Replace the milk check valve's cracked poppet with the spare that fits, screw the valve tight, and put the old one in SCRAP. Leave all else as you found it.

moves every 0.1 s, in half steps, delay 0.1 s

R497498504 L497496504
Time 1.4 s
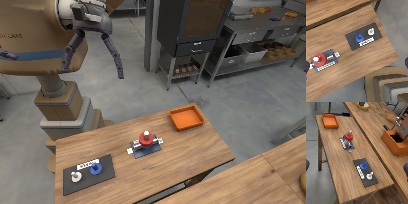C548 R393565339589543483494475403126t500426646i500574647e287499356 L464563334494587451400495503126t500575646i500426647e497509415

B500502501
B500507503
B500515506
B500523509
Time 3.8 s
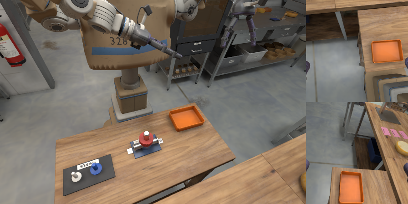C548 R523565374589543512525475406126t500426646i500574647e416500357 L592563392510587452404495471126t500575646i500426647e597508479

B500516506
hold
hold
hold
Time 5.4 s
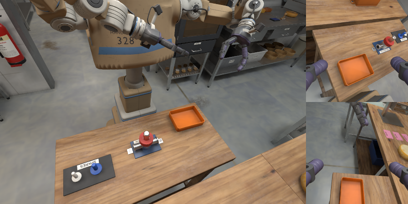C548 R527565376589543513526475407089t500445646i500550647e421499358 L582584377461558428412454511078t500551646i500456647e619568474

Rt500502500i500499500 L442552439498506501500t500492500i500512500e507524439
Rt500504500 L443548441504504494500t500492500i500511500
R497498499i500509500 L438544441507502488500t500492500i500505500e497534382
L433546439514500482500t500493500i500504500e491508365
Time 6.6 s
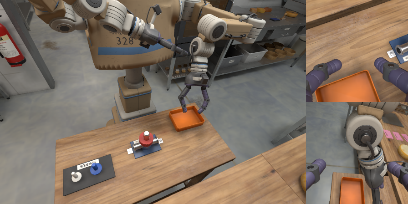C548 R527566375589543511522480404085t500449646i500550646e421500358 L547613344502582442400500497046t500532646i500470647e595551401

R502512477543540506500
R503516470556554506500
R502518466564562505500e521496508
R498518468565564502500e524496509
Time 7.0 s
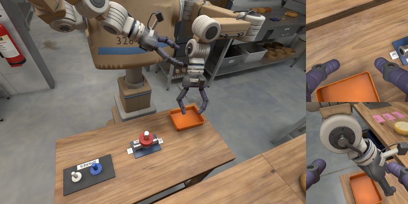C548 R527570368589546494482522404085t500449646i500550646e423500358 L547613345502582442400500497047t500532646i500468647e594551400

R497514475549550501500
R498504490524524500500
hold
hold
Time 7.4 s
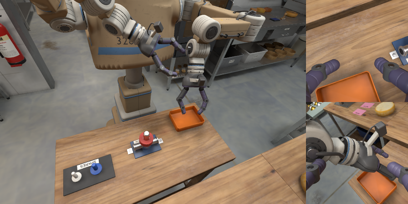C548 R527571365587547488467538413085t500449646i500550646e426499359 L547613344502582442400500497047t500532646i500468647e594551400

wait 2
L497496504
R498496505
L497496504
L497496504
hold
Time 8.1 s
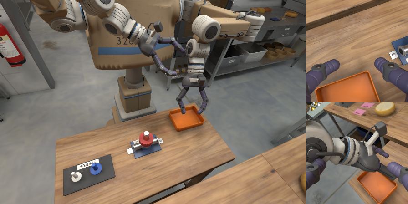C548 R527571365587547488467538413085t500449646i500550646e426499360 L547613345502582442400500497047t500532646i500468647e594550400

hold
R483504493517518499500t500502500i500499500
R468510484537538498500
R458514476551554496500e502484519
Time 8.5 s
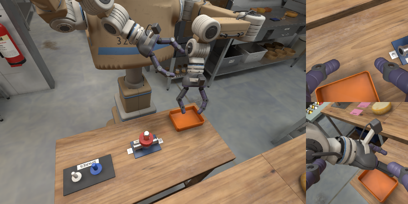C548 R523573362585549480453553429083t500450646i500550646e426497362 L547613345502582442400500497047t500532646i500468647e594550400

R456516472556564493500e510482526
R462518472559570489500e525484528
R470522470560572487500e538488528
R479522470558572483500e549488532
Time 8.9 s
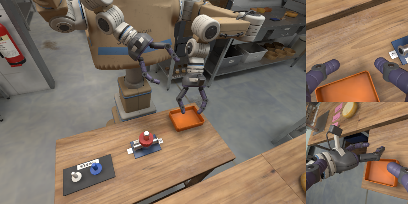C548 R515578355575555463437577487082t500451646i500549646e430494367 L547613345502582442400500497047t500532646i500468647e594550400

R484522472558574481500e555490536
R487522473557576480500e551500524
R486524476554576479500e546506518
R486524476553576477500e542506518
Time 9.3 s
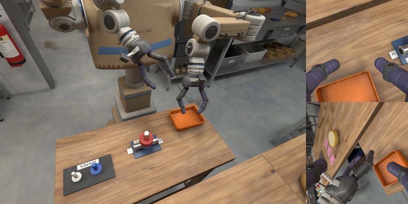C548 R512583350562561451455579542082t500451646i500549646e440493373 L547613345502582442400500497047t500532646i500468647e594550400

R488524475551576478500
R488524475549578477500
R489524477548578475500
R490524478545580474500
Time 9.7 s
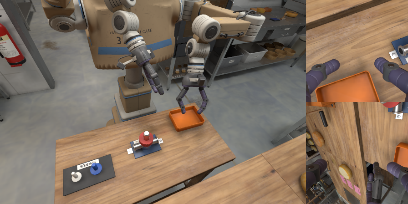C548 R510589344544571445504559581082t500451646i500549646e446495373 L547613345502582442400500497047t500532646i500468647e594550400

R490526478543580475500e522522485
R491526477542582476500e523524483
R492526479538582477500
R492528479536584478500
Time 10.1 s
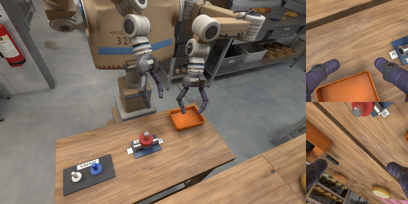C548 R508595339524582448562528574082t500451646i500549646e451500370 L547613345502582442400500497047t500532646i500468647e594550400

R492526479534584479500
R492526479533586480500
R492528479531586481500e517540470
R492528479529586482500
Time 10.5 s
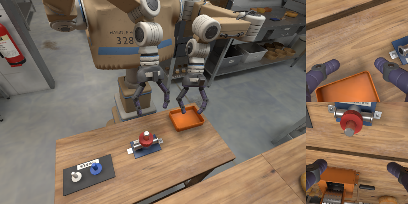C548 R506603334506592462598501518082t500451646i500549646e454508363 L547613345502582442400500497047t500532646i500468647e594550400

R491528480529588482500
R491528480528586484500
R488528479528586484500
R488528479529586486500
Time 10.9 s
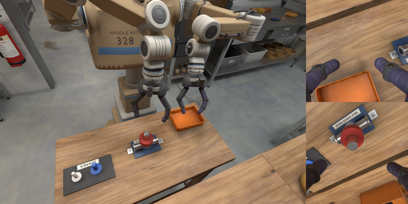C548 R504608330499598479592493461082t500451646i500549646e455518354 L547613345502582442400500497047t500532646i500468647e594550400

R488530479527584487500e497550466
R487540482524578491500e499552470
R489552485519568493500e499562470
R492560493511548495500e502568472
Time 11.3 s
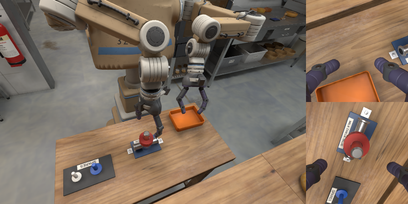C548 R503618326499600498556499417082t500451646i500549646e454529347 L547613345502582442400500497047t500532646i500468647e594550400

R495562498504530498500
R496560502500518500500
R497560504499516498500
R499554503499514498500
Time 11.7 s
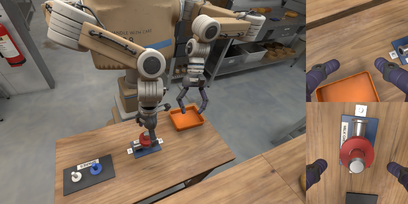C548 R502631326500600500540500408082t500451646i500549646e454541344 L547613345502582442400500497047t500532646i500468647e594550400

R499544503500510500500e509548496
R497524504498506501500e505530497
R497508504
hold
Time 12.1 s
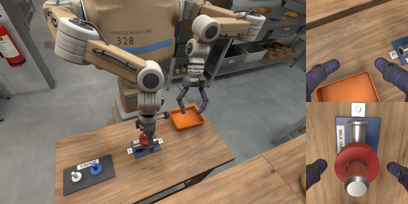C548 R502638326499600500535500406082t500451646i500549646e455547343 L547613345502582442400500497047t500532646i500468647e594550400

hold
R499496503499528498500t500504500i500495500
R501496502499554498500t500509500e501526497
R501496502500558500500t500510500i500488500e501548497
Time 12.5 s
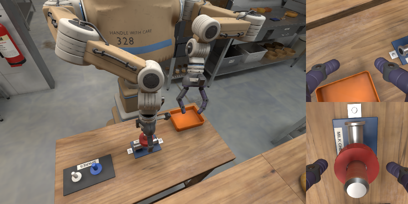C548 R503638326500600499511499401073t500457646i500545646e455549343 L547613345502582442400500497047t500532646i500468647e594550400

R497498504500536500500t500508500i500488500
Rt500508500i500488500
Rt500504499i500494499
Rt500515497i500480496
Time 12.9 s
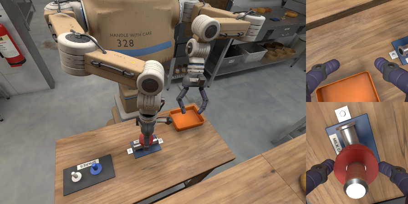C548 R503638326500600499501499400055t500463646i500535646e454554342 L547613345502582442400500497047t500532646i500468647e594551400

Rt500526492i500465488
R497498504500486500500t500532489i500457482e505488506
R497496504500442500500t500530490i500458483
R496496502500400500500t500531490i500457483
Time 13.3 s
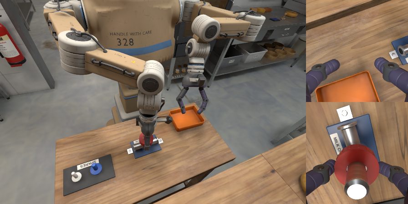C548 R503638326500600499528499404051t500466645i500533646e455552343 L547613345502582442400500497047t500532646i500468647e594550400

R496496502500384500500t500530491i500459484e505478506
R496496502501382502500t500529491i500460485
R496496502501380502500t500528492i500461486
R496496502502380499500i500462486
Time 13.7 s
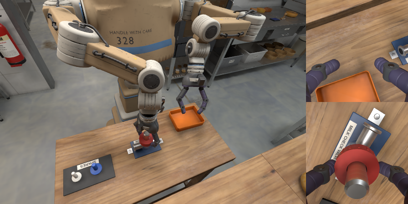C548 R503638326499600500587500451051t500466645i500533646e456547343 L547613345502582442400500497047t500532646i500468647e594550400

R496496502502382499500t500527492
R496496502500382500500
R496496502498380501500i500463487
R496496502500382500500t500526492
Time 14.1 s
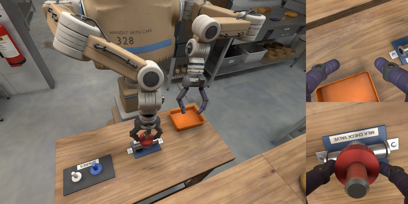C548 R503638326500600500594500534051t500466645i500533646e456543344 L547613345502582442400500497047t500532646i500468647e594550400

R496496502500380500500e511492508
R496496502500382500500e506502504
R496496502498380501500t500526493i500463487e506502504
R496496502498380501500e506502504
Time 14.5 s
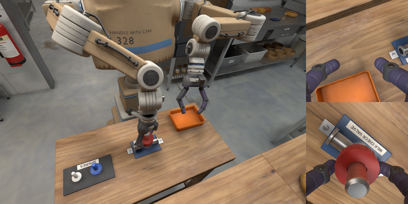C548 R503638326500600500523500597051t500466645i500533646e456541345 L547613345502582442400500497047t500532646i500468647e594550400

R496496502500382500500e505506502
R496496502500380500500e505506502
R496496502500380500500e506500504
R496496502500378500500e504498503
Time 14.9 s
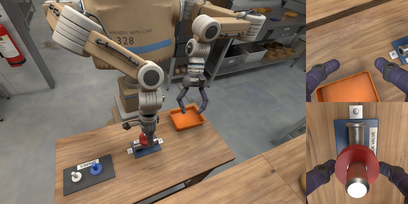C548 R503637326500600500449499586051t500466646i500533646e457541345 L547613345502582442400500497047t500532646i500468647e594550400

R497496504500382500500e503504501
R496496502500382500500e503504501
R496496502500380500500e503502501
R497496504499380498500e503502501
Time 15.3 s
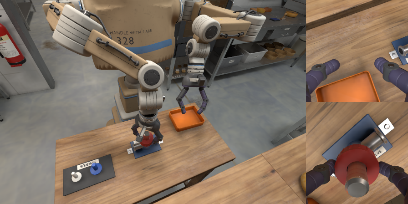C548 R503637326499600500401499515051t500466646i500533646e457541345 L547613345502582442400500497047t500532646i500468647e594550400

R496496502500382500500e503504501
R496496502500380500500e503504501
R497496504500380500500t500525493i500464488e503504501
R496496502500378500500
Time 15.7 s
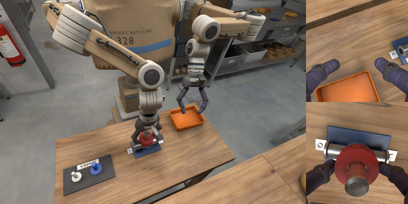C548 R503637326500600500425499434051t500466646i500533646e457541345 L547613345502582442400500497047t500532646i500468647e594550400

R496496502500382500500
R496496502500382500500
R496496502500390500500
R499496503500398500500t500520495i500471491e518478520
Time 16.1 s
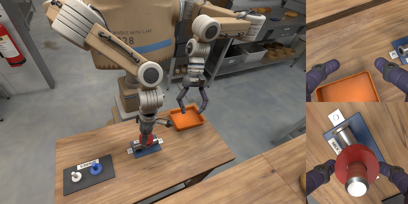C548 R503637326500600499509500400051t500466646i500533646e458536347 L547613345502582442400500497047t500532646i500468647e594550400

R496496502500434500500t500508499i500488498
R496494502500474500500t500499500i500501500
R496494502t500497500i500503500
Rt500495500i500504500
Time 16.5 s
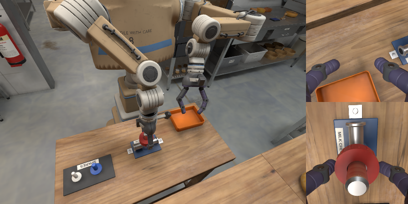C548 R503637326500600500529500404057t500463646i500536646e460534350 L547613345502582442400500497047t500532646i500468647e594550400

Rt500495500i500505500
hold
R498496501500506500500t500499500i500502500
R498498501500544500500
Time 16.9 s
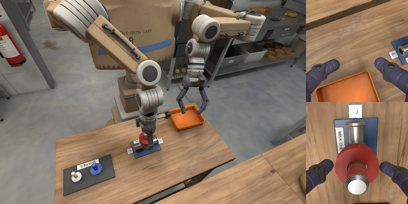C548 R503636326500600500527500404064t500459646i500540646e460533350 L547613345502582442400500497047t500532646i500468647e594550400

R499498503500590500500
R497498504500616500500
R496498502499622498500e485540478
R496498502499622498500
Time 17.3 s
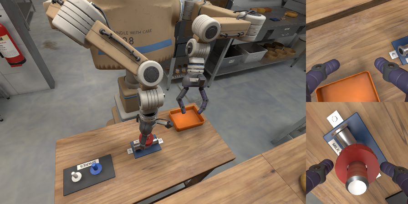C548 R503636326500600500454500411064t500459646i500540646e457538346 L547613345502582442400500497047t500532646i500468647e594550400

R495498503500622500500
R497498504500622500500
R497498504500622500500
R497498504500620500500
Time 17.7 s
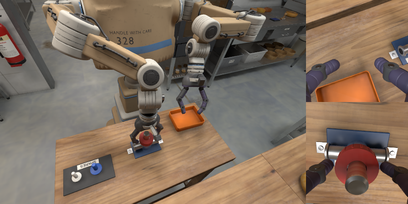C548 R503636326500600500400500493064t500459646i500540646e455545344 L547613345502582442400500497047t500532646i500468647e594550400

R496498502500622500500
R496498502500622500500e503514501
R496498502500622500500e508504507
R499498503500622500500e508500503
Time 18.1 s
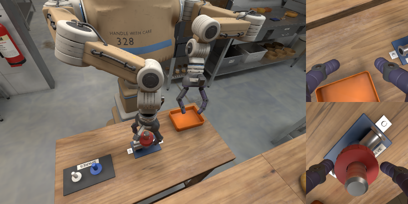C548 R503636326500600500432500574064t500459646i500540646e455548343 L547613345502582442400500497047t500532646i500468647e594550400

R499498503500622500500e508500503
R497500504500622500500e505502502
R497496504500622500500e504502503
R496496502500622500500e504506503
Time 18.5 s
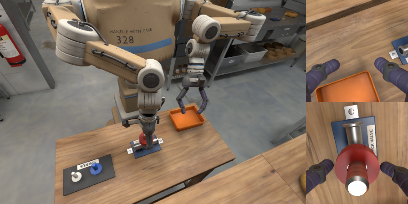C548 R503637326500600500515500599064t500459646i500540646e455547343 L547613345502582442400500497047t500532646i500468647e594550400

R496498502500624500500e503506501
R496496502500624500500e505504502
R497498504500624500500e506500504
R497498504500620500500e505500502
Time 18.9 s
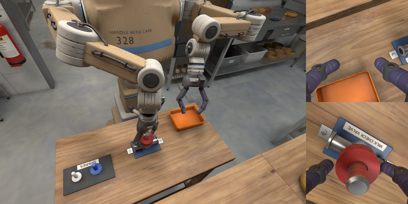C548 R503637326500600500581500559064t500459646i500540646e455547343 L547613345502582442400500497047t500532646i500468647e594550400

R497500504500622500500e504506500
R498496501500622500500e505502502
R497500504500622500500e505502502
R497498504500620500500e502500499
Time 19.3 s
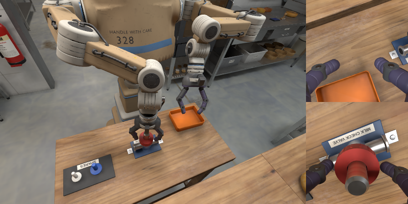C548 R503637326500600500596501474064t500459646i500540646e455548343 L547613345502582442400500497047t500532646i500468647e594550400

R496496502499622498500
R496496502500624500500e503508501
R496498502500616500500t500505500i500495500
R497498504500578500500
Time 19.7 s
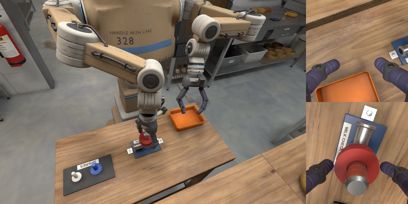C548 R503637326500600500534500406060t500462646i500538646e455549343 L547613345502582442400500497047t500532646i500468647e594550400

Rt500505500i500495500
R496496502500506500500t500505500i500495500
Rt500501500i500499500
Rt500511498i500483497
